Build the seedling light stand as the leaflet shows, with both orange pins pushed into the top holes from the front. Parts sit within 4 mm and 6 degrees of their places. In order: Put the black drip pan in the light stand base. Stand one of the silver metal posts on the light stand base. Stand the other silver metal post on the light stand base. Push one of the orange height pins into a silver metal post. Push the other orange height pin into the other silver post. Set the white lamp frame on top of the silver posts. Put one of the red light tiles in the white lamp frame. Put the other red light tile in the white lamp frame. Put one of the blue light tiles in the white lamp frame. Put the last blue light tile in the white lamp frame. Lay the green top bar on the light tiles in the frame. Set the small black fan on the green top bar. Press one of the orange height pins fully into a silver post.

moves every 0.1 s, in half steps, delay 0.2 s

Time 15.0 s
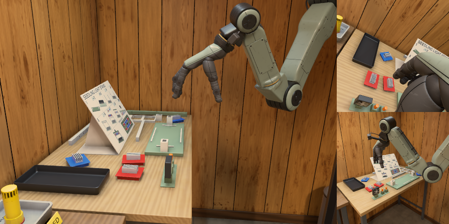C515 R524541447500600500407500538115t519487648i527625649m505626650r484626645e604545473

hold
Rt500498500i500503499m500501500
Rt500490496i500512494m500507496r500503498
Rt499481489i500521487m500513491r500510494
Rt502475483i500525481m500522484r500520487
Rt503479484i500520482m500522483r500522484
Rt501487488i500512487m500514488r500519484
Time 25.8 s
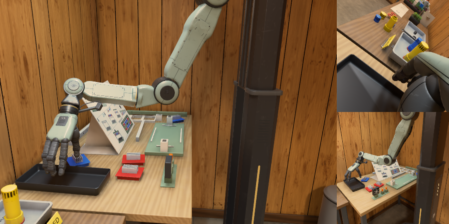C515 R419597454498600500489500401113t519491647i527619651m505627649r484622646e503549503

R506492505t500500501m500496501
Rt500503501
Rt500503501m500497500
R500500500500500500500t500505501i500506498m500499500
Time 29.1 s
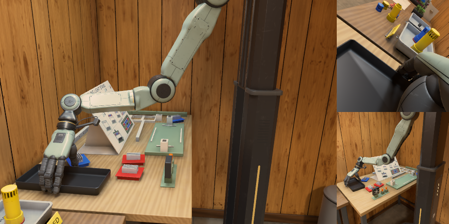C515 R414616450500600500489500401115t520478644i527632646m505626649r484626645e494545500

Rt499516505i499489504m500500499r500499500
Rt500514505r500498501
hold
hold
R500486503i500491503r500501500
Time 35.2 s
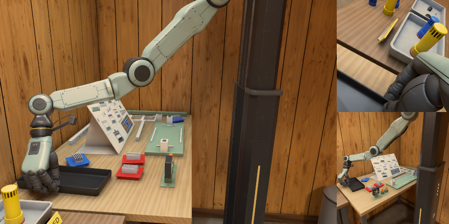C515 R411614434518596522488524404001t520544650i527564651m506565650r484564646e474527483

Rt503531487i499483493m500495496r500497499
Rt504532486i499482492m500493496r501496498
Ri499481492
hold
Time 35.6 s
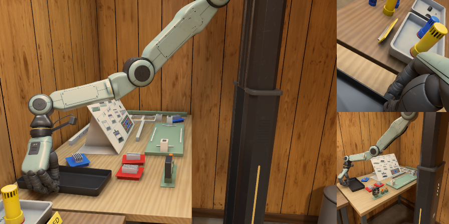C515 R411614434518596522488524404000t520547649i527563650m505564649r484563645e474527483

Rt502531486
Rm501495498
R500496500
R500480500
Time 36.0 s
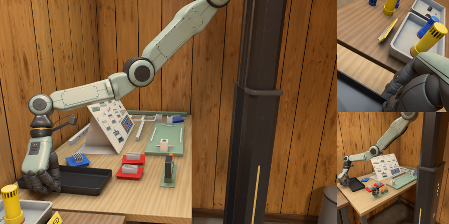C515 R411614434518596522488524404000t522546649i533562650m505563648r484563645e475527483

R500466500i493481491
R502460501
R500462500
R500478500
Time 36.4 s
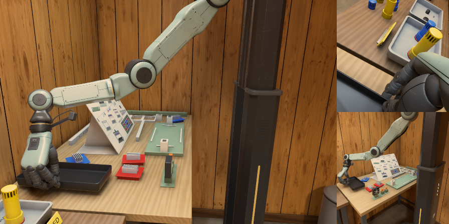C515 R411608434518596522488524404000t522547649i531563650m506564649r484563645e477529484

R500494500
hold
hold
R509476502501508498500
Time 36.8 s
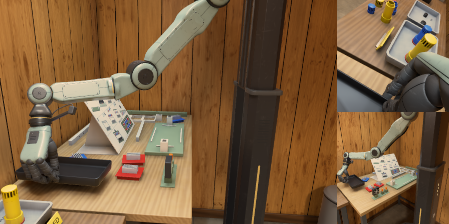C515 R411605434518596522488524404000t521547649i531563650m506564649r484563645e477530484

R518452503500518500500
R522438504500522500500
R526432505501524498500
R526428505501526498500
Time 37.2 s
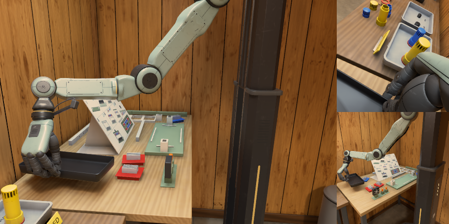C515 R414596434520596519478524406000t521547649i531563650m506564649r484563645e483535487

R530428510501528498500
R534428518501530498500i495479490
R542432534501532498500
R549438548501534498500
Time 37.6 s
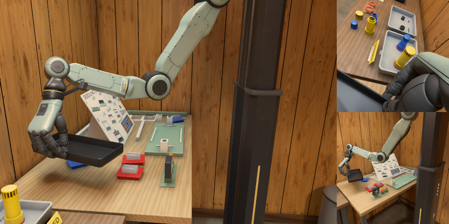C515 R421581436524596515458524412000t521547649i530563650m506564649r484563645e491542490

R552452564501536498500i497480491
R556464576501534498500
R556478586501532498500
R553488589502530497500i491479489m500496498r500495498
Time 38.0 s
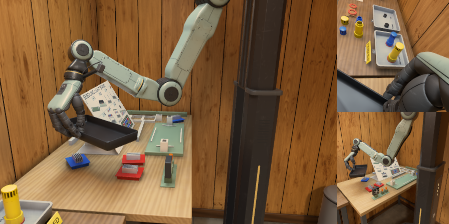C515 R432569449526596507436523427000t522546649i534561650m506564649r484564645e504549497

R552496591502528497500
R551502592502526497500
R549510596502524497500t504533486i496481491r501494497
R546514596501520498500
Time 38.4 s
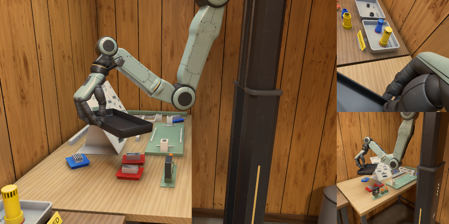C515 R444568469527596501422523442000t519546649i529562650m506563648r484563645e519555506

R543518596503518500500
R541522595504518498500i500482492r501498499
R540524594502516497500
R539524596501516498500
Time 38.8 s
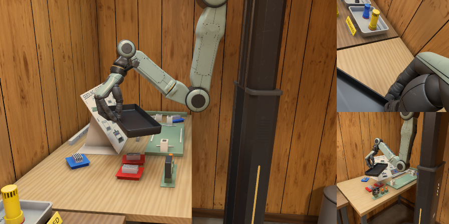C515 R454571489527596497414523455000t518547649i525563650m506563648r484561644e534557511

R539524596503516500500
R540526597503516500500
R541524595503516500500t507532486m500496499r500499499
R541524595503516500500
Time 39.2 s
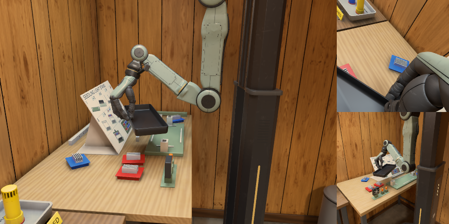C515 R463577510527596493409523466000t518547649i524564650m506563648r485562644e546557510

R540524594502516497500
R538524593502516497500
R537526595503516500500
R539526596503516500500
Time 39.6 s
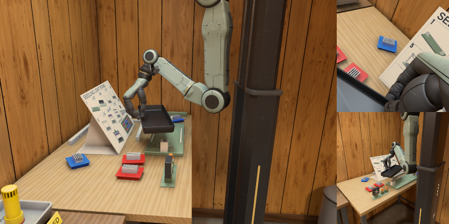C515 R472582530526596490405523478000t518547649i524564650m505564649r485562644e550557505

R539534591504516498500
R537544587504518498500t508532486r500499500
R533556574501520498500
R526564559501522498500
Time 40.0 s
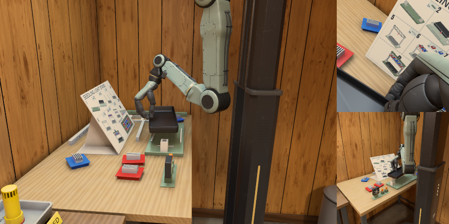C515 R481589549524596487403523491000t518547649i524564650m505564649r485562644e548557503

R519562541504518498500
R513554530504514498500
R508534516503508500500
hold
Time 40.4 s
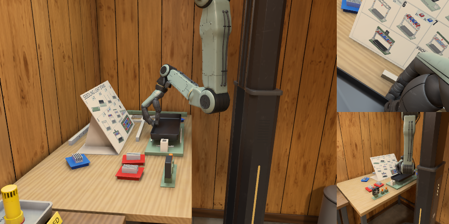C515 R485602559523596484403524505000t518547649i524564650m505564649r484562644e548557501

hold
hold
hold
R499502502497500500500
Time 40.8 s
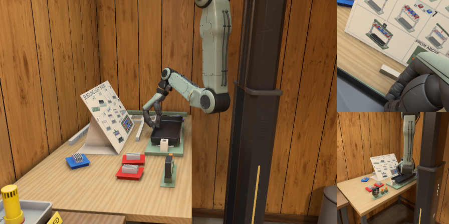C515 R486603560522596484403523506000t518547649i524564650m505564649r484563644e548557501

R498504503496498502500t509532486i502480492
R498504503496496502500
R499504504496494502500
R498504503496494502500i494479490
